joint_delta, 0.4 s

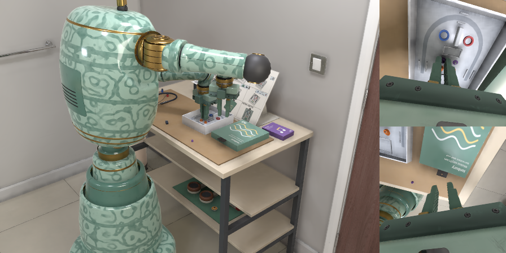R joints 95 60 -104 130 104 -94 -111, 373 -241 150, -1 -1 -100, 52 -85 1, 20. L joints 51 -1 -63 79 78 -123 -72, 446 -39 39, 1 0 -100, 5 -100 0, 7. Torso joints 275. Base. Camera -641 -1323 844, 55 70 -45, 79 -62 -1

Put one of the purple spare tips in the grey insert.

R500499500498501500499500 L497499498488489515486498
